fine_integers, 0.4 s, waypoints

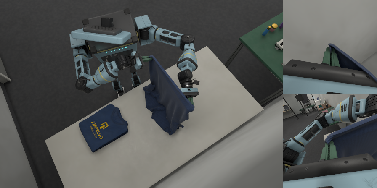R 337 207 498, -11 91 -39, 99 11 -1, 3. L 738 343 505, 98 -15 -9, -12 -95 28, 3. Base. Camera 997 30 1623, -36 5 -93, 26 96 -5
33655,20713,49810,-14017,-15558,-9130,277,73822,34330,50458,21181,1379,18966,271,0,0,0

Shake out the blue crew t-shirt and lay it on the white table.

32442,25354,45182,-14077,-16059,-8681,0,72672,38842,46011,21325,2776,17996,0,1,4,0
